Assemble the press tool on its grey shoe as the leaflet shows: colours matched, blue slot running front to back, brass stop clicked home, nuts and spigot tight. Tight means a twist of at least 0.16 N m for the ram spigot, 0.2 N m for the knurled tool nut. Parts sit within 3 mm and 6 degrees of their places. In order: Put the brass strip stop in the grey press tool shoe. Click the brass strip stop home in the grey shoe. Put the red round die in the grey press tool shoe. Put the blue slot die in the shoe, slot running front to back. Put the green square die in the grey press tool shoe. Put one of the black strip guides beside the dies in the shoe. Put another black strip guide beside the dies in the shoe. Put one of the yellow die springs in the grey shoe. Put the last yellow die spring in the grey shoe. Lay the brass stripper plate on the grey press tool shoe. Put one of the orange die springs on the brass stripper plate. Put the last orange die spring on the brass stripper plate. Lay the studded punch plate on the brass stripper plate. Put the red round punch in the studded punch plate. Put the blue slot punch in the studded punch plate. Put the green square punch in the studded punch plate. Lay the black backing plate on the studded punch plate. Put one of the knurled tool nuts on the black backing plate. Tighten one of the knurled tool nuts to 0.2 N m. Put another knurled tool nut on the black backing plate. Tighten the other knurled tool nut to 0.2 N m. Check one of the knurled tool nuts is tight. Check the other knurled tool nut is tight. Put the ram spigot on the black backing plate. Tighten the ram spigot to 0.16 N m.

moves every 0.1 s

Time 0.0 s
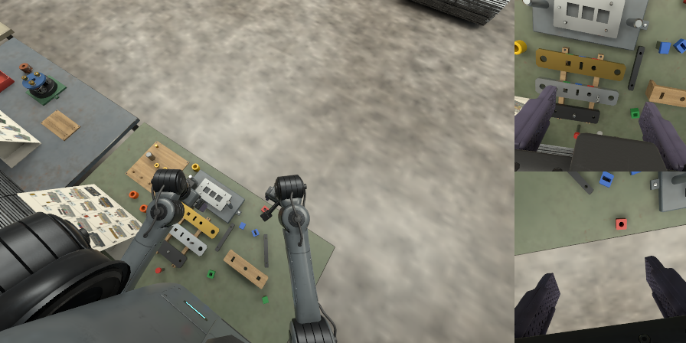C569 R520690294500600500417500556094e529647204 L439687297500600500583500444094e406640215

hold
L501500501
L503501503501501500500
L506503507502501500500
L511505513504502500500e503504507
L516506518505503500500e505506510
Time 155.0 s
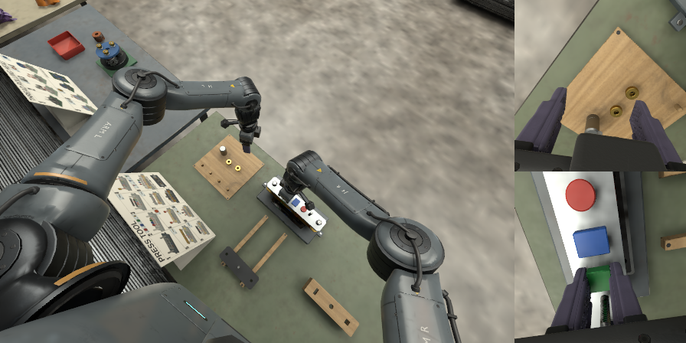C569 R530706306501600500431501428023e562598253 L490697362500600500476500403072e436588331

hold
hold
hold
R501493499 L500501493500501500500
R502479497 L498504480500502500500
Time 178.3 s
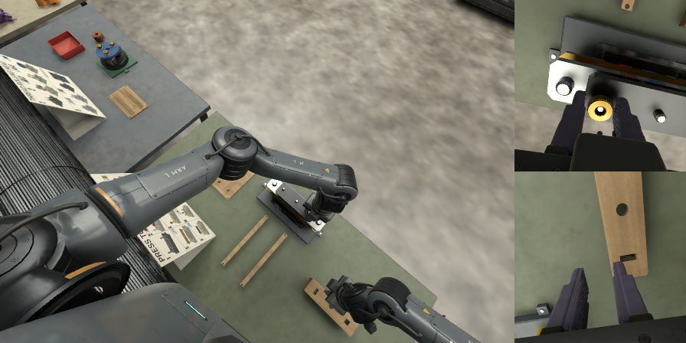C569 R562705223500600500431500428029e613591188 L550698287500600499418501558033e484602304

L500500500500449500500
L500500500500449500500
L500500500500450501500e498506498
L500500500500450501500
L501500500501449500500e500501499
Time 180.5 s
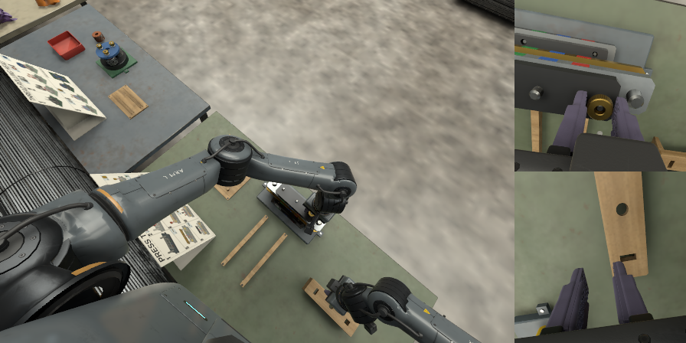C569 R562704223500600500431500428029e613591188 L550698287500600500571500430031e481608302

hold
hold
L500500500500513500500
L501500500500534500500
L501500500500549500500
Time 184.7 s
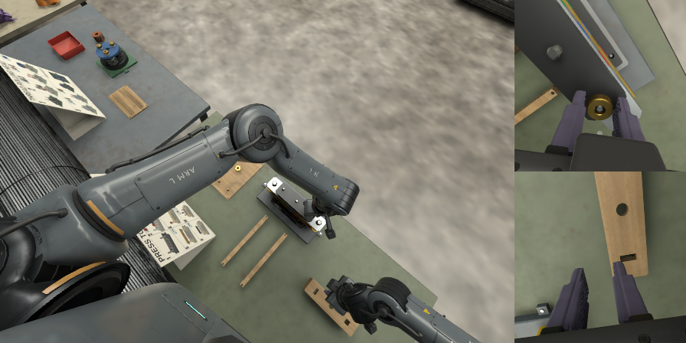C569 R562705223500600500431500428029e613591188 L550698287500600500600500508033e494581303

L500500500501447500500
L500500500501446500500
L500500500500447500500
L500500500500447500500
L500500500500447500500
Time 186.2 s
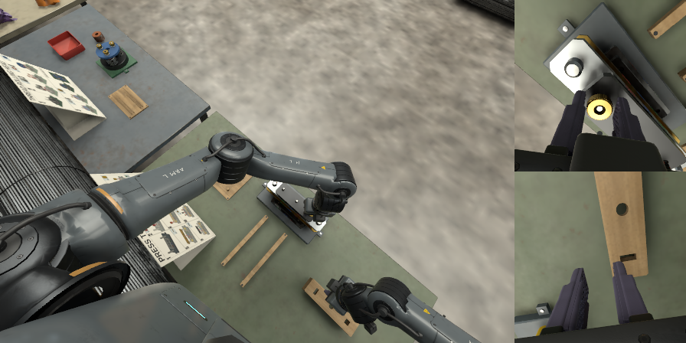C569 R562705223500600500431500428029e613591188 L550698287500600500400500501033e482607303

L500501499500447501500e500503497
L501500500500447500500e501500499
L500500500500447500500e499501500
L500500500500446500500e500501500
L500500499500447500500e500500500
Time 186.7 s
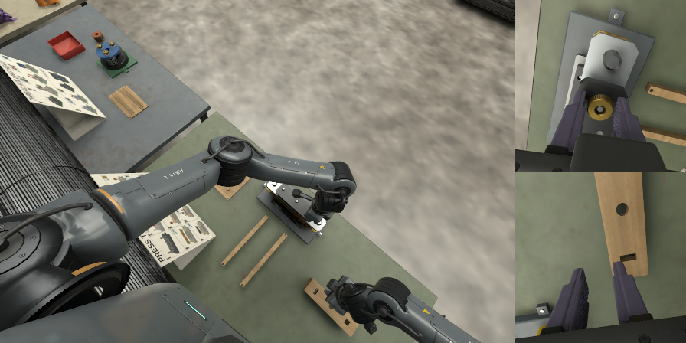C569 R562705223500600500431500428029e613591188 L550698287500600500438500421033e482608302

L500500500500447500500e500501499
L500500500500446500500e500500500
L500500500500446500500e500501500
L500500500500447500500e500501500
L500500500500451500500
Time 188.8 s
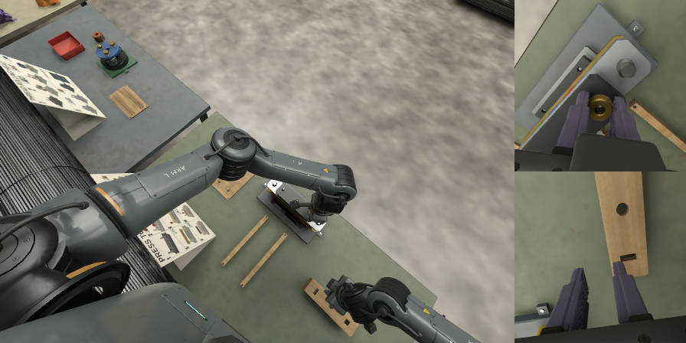C569 R562705223500600500431500428029e613591188 L550698287500600500468500405026e484603304

L500500500500554500500
L500500500500554500500
L500500500500554500500
L500500500500554500500
L500500500500554500500e509482500
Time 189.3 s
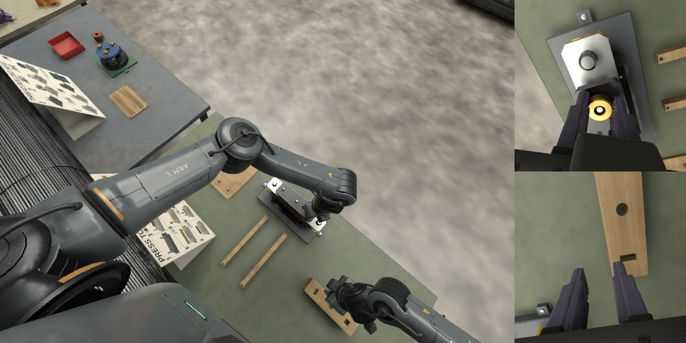C569 R562705223500600500431500428029e613591188 L550698287500600499402500479026e487596305

L500500500500554500500
L500500500500554500500
L500500500501554500500
L500499500500554500500
L500499500500554500500
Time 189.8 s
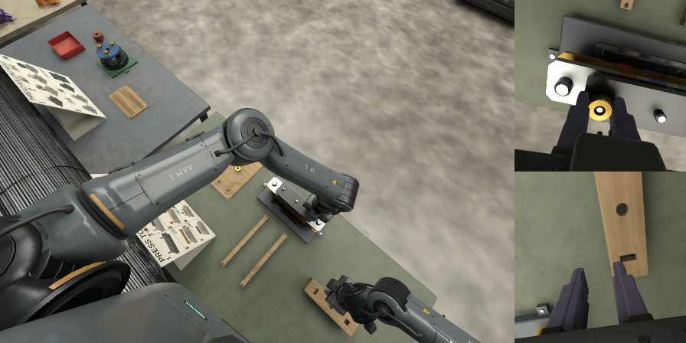C569 R562705223500600500431500428029e613591188 L550699287500600499425500566026e492587304

L500500500500554500500e504493498
L500500500500554500500e500499500
L500499500500553500500e498500501
L500499500500554500500e500499500
L500500500500554500500e500499500
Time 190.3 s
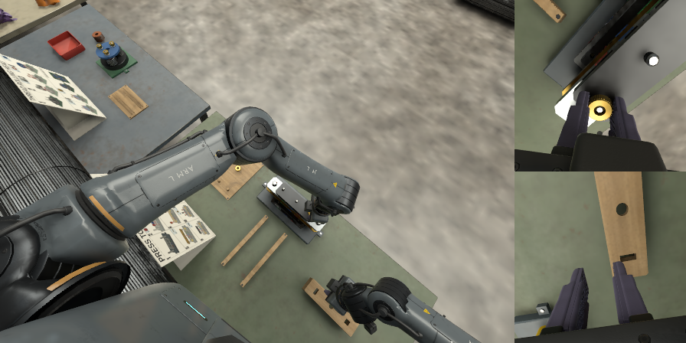C569 R562705223500600500431500428029e613591188 L550698287500600500527500596026e493585303

L500500500500554500500e498501501
L500499500500554500500e499501501
L500500500499554500500e501498500
L500500500499554500500e501496500
L500499500500554500500
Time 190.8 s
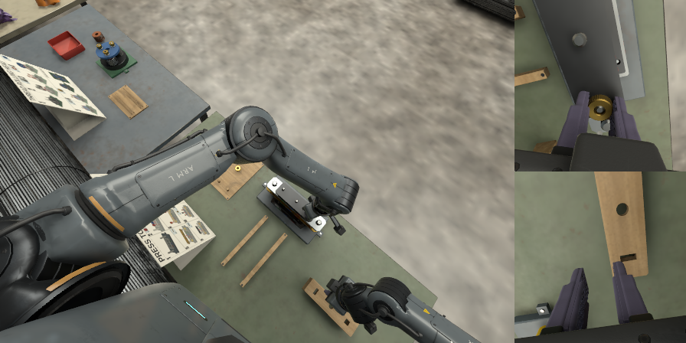C569 R562705223500600500431500428029e613591188 L550699287500600500596500527026e493584303

L500499500500554500500
L500499500500550500500
L500499500500531500500
L500499500500511500500
hold
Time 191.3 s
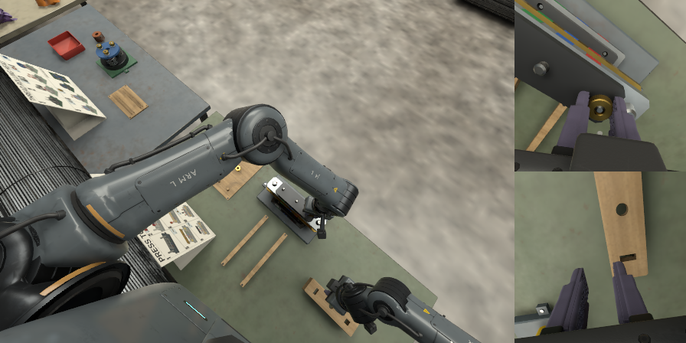C569 R562705223500600500431500428029e613591188 L550699287500600500595500469026e496578301

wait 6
L500498500500500500510
L500498500500500500507
hold
hold
hold
hold
L500501500500488500500
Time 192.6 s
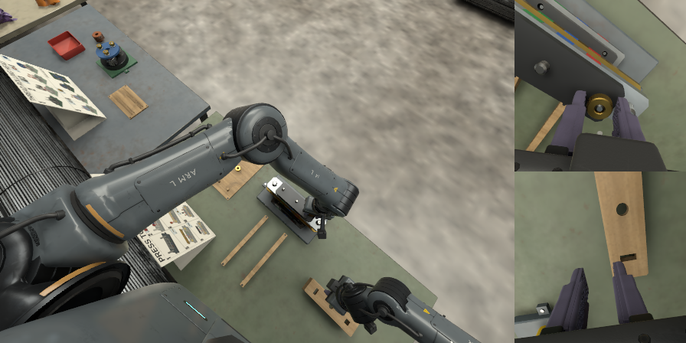C569 R562705223500600500431500428029e613591188 L550698287500600500595500469033e496578301

L500501500500466500500
L500500500500451500500
L500500501500447500500
L500500500500446500500
L499501500500446500500
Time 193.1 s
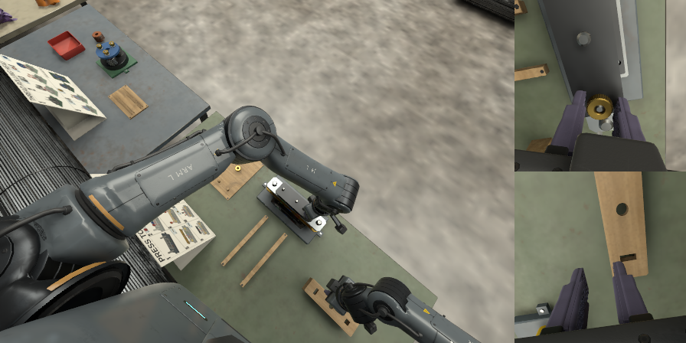C569 R562705223500600500431500428029e613591188 L550698287500600500586500551033e492586304

L500501500500446500500
L500500500500447500500
L500500500500447500500
L500500500500446500500
L500500500500446500500
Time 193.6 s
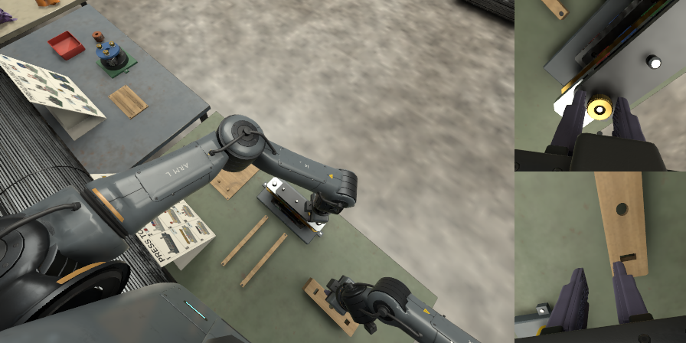C569 R562705223500600500431500428029e613591188 L550698287500600500501500600033e487595305

L500500500500446500500
L500500500500446501500
L500500500500447501500
L500500500500447500500
L500501500501446500500
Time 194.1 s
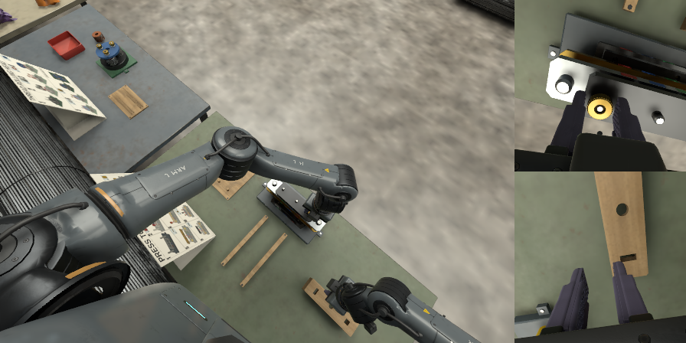C569 R562705223500600500431500428029e613591188 L550698287500600499415500553033e484603304

L500501500501446500500
L501500499500447500500
L500500500500446500500e497506498
L500500500500446500500e499501500
L500500500500447500500e499501500
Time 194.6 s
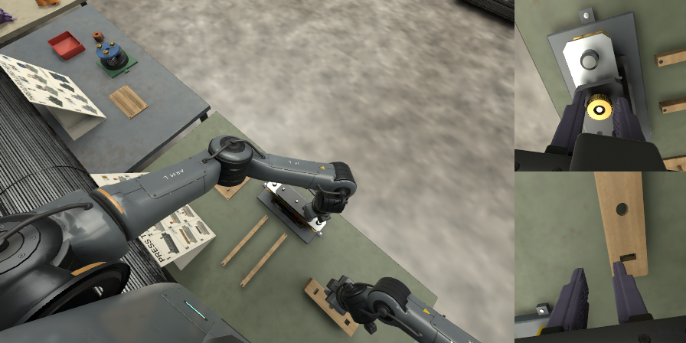C569 R562705223500600500431500428029e613591188 L550698287500600500411500455033e482608302

L500500500500447500500e500500500
L500500500500446500500e500501500
L500500500500446500500e500500500
L500500499500446500500e500500500
L500500500500446500500e500501499
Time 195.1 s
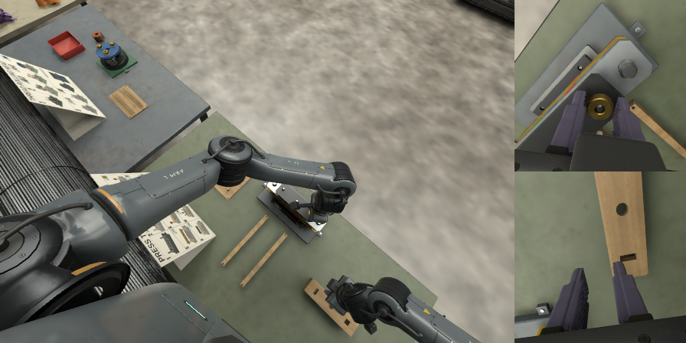C569 R562704223500600500431500428029e613591188 L550698287500600500492500400033e482608302

L500500500500446500500e500501499
L500500500500446500500e499502499
L500500500500458500500
L500500500500480500500
hold
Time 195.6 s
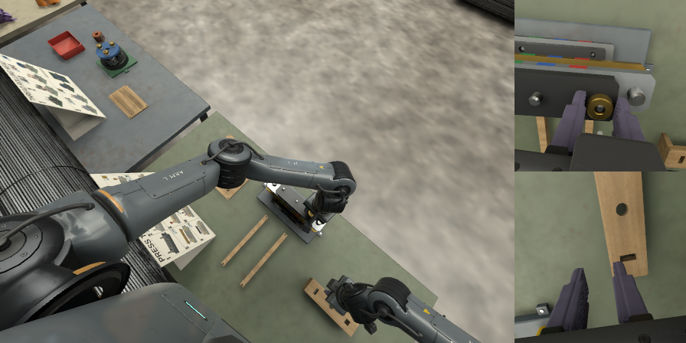C569 R562705223500600500431500428029e613591188 L550698287500600500565500424033e481609301

hold
L500500500500500500467
hold
hold
hold
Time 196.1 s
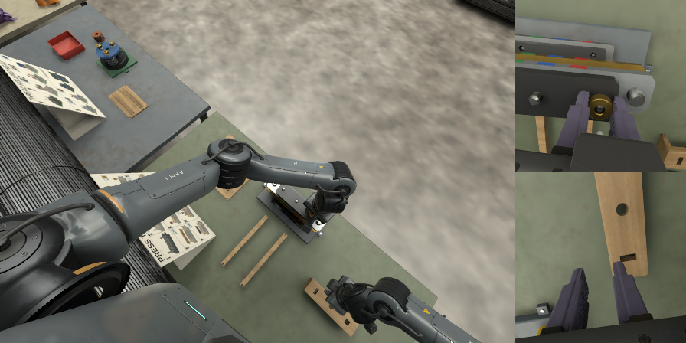C569 R562704223500600500431500428029e613591188 L550698287500600500566500425026e481609301

hold
hold
L500500500500513500500e503491504
L500500500500535500500
L500500500500549500500e506484506
L500500500500553500500
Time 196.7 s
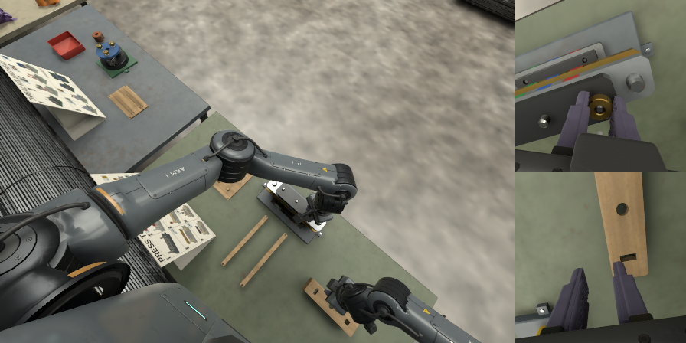C569 R562705223500600500431500428029e613591188 L550698287500600500517500401026e483605303

L500500500500554500500
L500500500500554500500
L500500500500554500500
L500500500500553500500
L500500500500553500500
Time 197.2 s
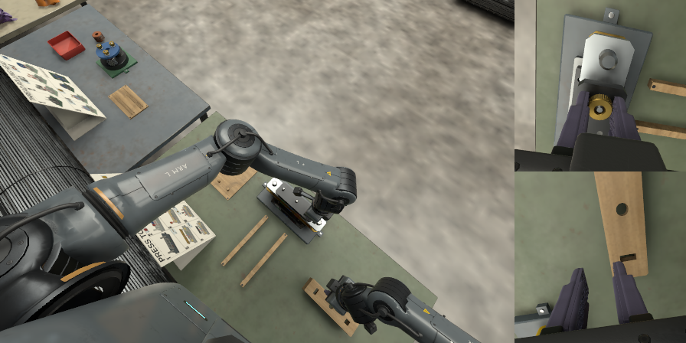C569 R562705223500600500431500428029e613591188 L550698287500600499425500434026e486598305

L500500500500554500500
L500500500500554500500
L500500500500554500500
L500500500501554500500e509482498
L500500500501554500500
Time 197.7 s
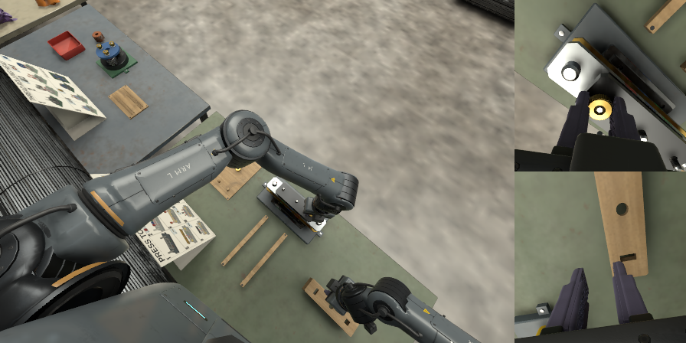C569 R562705223500600500431500428029e613591188 L550698287500600500405500531026e490589305

L500500500500554500500
L500500500500554500500e507489497
L500500500500554500500e503494498
L500500500500553500500e499499500
L500500500500554500500e499501500
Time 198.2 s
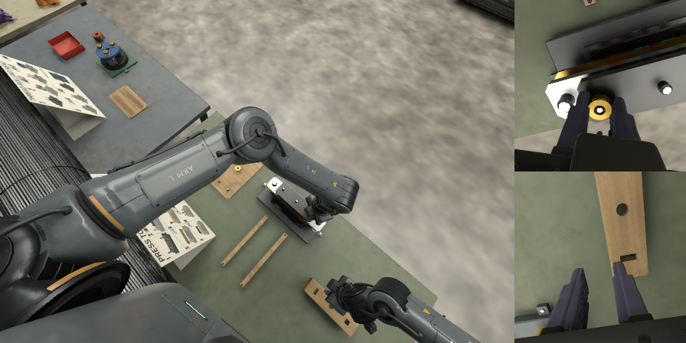C569 R562705223500600500431500428029e613591188 L550699287500600500477500597026e493585303

L500500500500554500500e500500500
L500500500500554500500e498501501
L500500500500554500500e500500500
L500500500500554500500e500500500
L500500500500554500500e500499500
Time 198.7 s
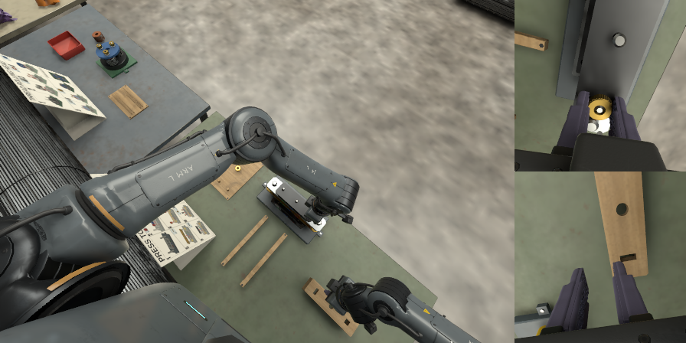C569 R562705223500600500431500428029e613591188 L550699287500600500571500570026e493585303

L500500500500554500500e500499500
L500500500500554500500
L500500500500554500500
L500500500500554500500
L500500500500541500500
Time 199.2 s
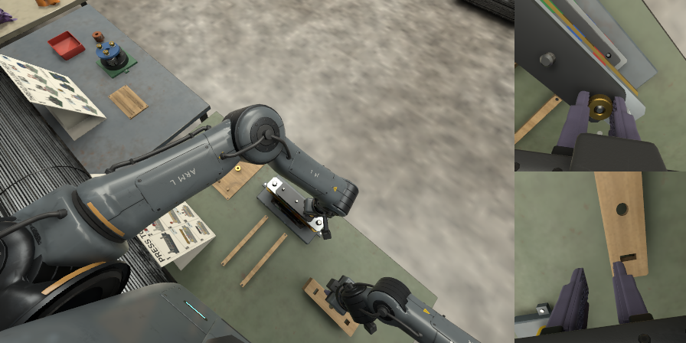C569 R562705223500600500431500428029e613591188 L550699287500600500597500477026e495580302

L500500500500520500500
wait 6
L500501500
hold
hold
L500501500500500500510
L500501500500500500507
hold
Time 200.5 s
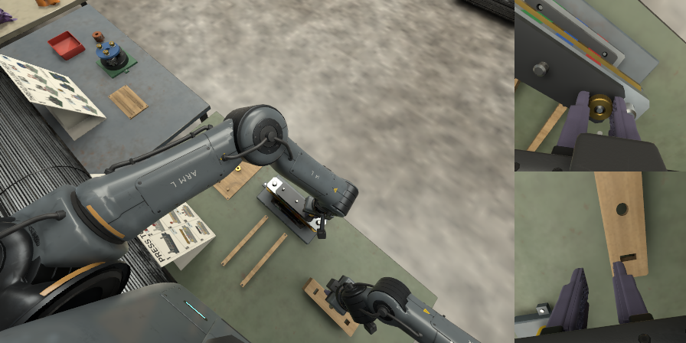C569 R562705223500600500431500428029e613591188 L550699287500600500595500468026e496578301

hold
hold
hold
L500500500500489500500
L500500500500469500500
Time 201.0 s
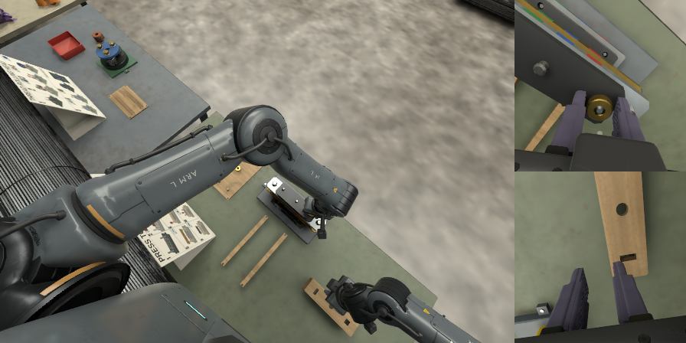C569 R562705223500600500431500428029e613591188 L550699287500600500597500474033e496579301

L500500500500456500500
L500500500500452500500
L500500500500451500500
L500500501500451500500
L500500500500451500500
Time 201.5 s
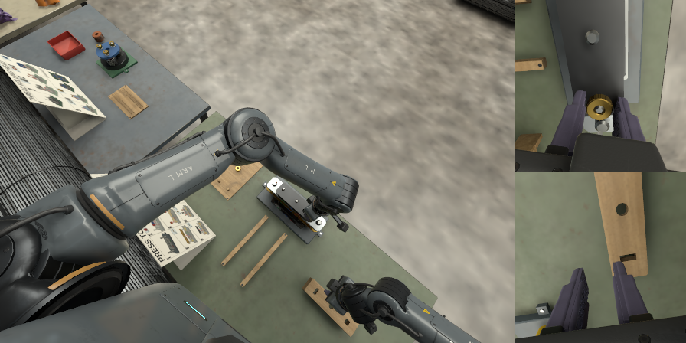C569 R562705223500600500431500428029e613591188 L550699287500600500581500559033e491587304

L500500500500452500500
L500500500500452500500
L500500500500451500500
L500500500500451500500
L500500500500451500500
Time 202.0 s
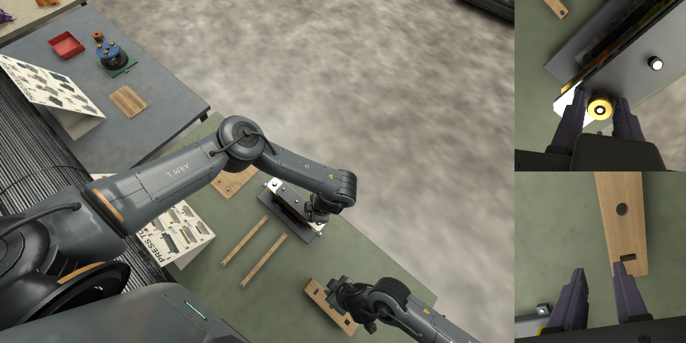C569 R562705223500600500431500428029e613591188 L550699287500600500501500600033e487595305

L500501500500462501500
L500501500500483501500
hold
hold
L500500500500500500467
hold
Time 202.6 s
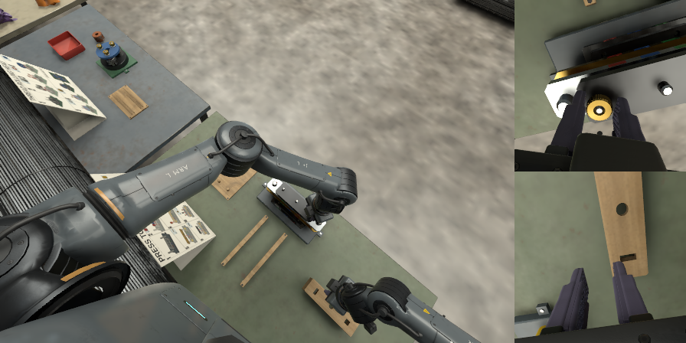C569 R562705223500600500431500428029e613591188 L550699287499600500467500594033e486598304

hold
hold
hold
hold
L500500500500511500500
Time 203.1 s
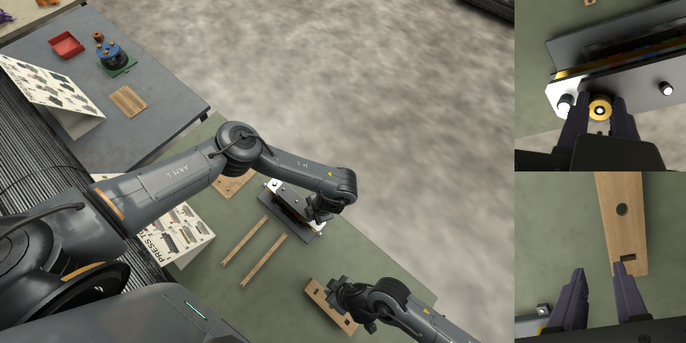C569 R562705223500600500431500428029e613591188 L550699287499600500467500594026e486598304

L500500500500531500500
L500500500500545500500
L500500500500549499500
L500500500500549499500
L500500500500549500500
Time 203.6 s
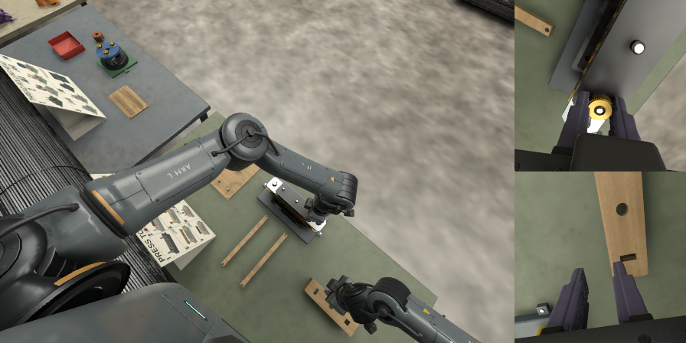C569 R562705223500600500431500428029e613591188 L550699287500600500551500586026e489592304

L500500500500549500500
L500500500501549500500
L500500500501548500500
L500500500500549500500
L500500500500549500500
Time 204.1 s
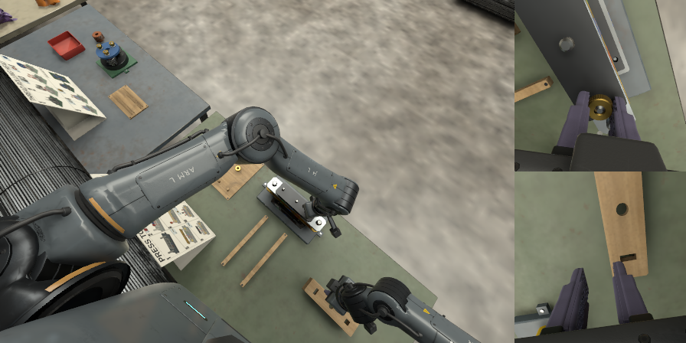C569 R562705223500600500431500428029e613591188 L550699287500600500599500510026e494583303

L500500500500549500500
L500500500500538500500
L500499500500518500500
hold
hold
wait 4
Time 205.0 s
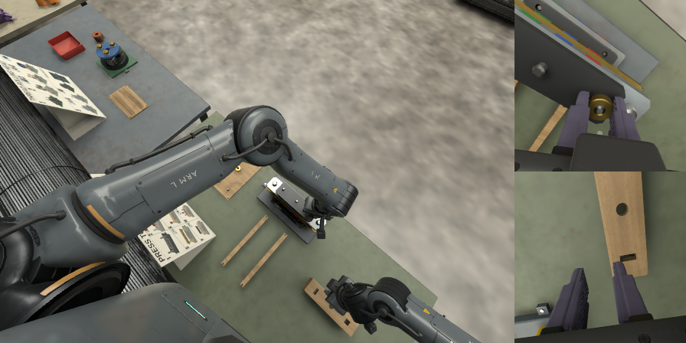C569 R562705223500600500431500428029e613591188 L550699287500600500594500467026e496578301

hold
L500498500500500500510
L500498500500500500507
hold
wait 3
L499495501500499500500
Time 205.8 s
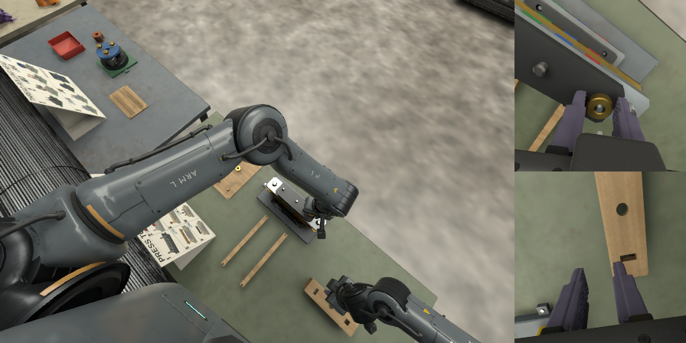C569 R562705223500600500431500428029e613591188 L550699287500600500594500467033e496578301

L497484503500497500500
L489481509500492500510
L476487519500486500500
L468494525500483500500
L465499527500482500500
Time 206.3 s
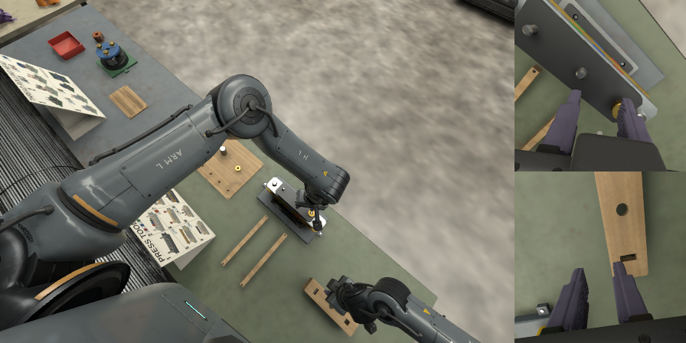C569 R562705223500600500431500428029e613591188 L541692294500600500599500485043e488572311

L466501527500482500500
L466501526500482500500
L465500527500482500500
L465500527500482501500e463503521
L466502527499482501500e458511520
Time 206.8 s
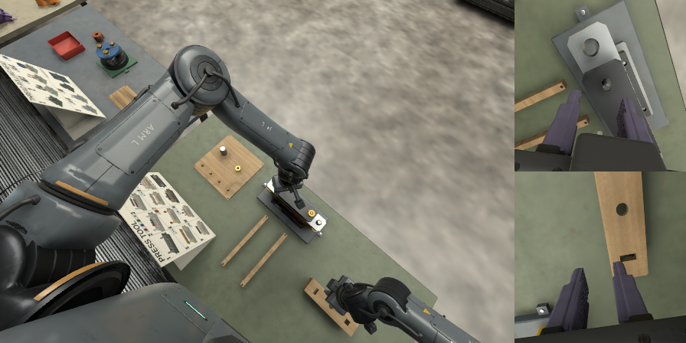C569 R562705223500600500431500428029e613591188 L522692309500600501598500520043e469572324

L466505526500482500500e459511517
L466509525500482500500e465510512
L469514524500482500500e464516509
L470518524500482500500e467520506
L468520524500482500500
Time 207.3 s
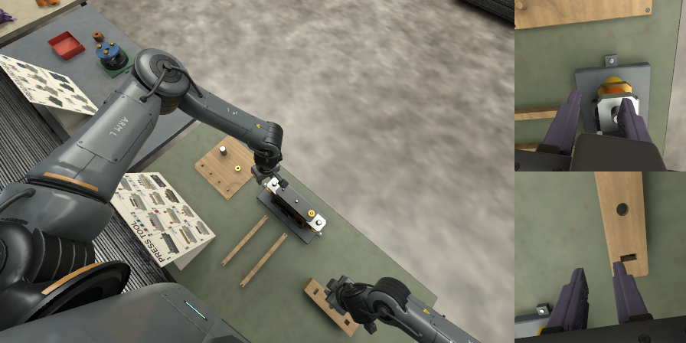C569 R562705223500600500431500428029e613591188 L504698323500600500585500552043e448580331

L470520524500483500500
L470522524500482500500
L471522523500482500500
L470522523501482500500
L470522523501482500500
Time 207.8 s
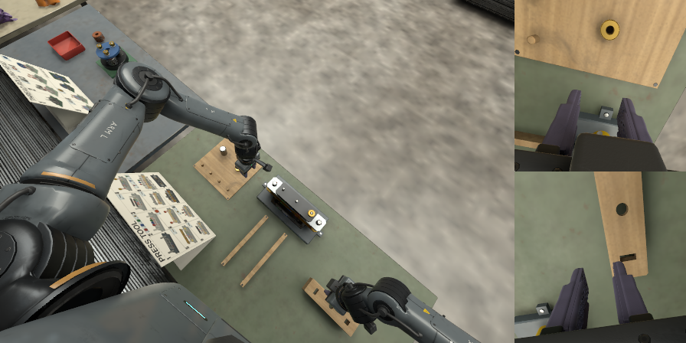C569 R562705223500600500431500428029e613591188 L487710336500600500562500578043e436587331

L470521523500482500500
L473519521500484500500
L477516518500487500500
L486511512500491500500
L494505505
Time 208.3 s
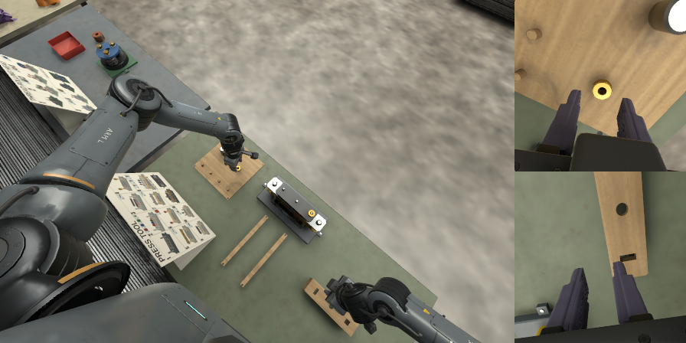C569 R562705223500600500431500428029e613591188 L474720346499600500539501592043e429593330

hold
L500500500
hold
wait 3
L501501500
hold
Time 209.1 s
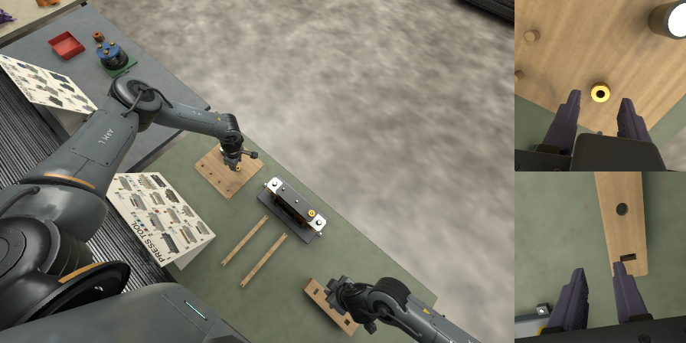C569 R562705223500600500431500428029e613591188 L474720347499600500539500592043e429593329

hold
hold
L502512500500499499500
L504524499
L503527498
L502522499
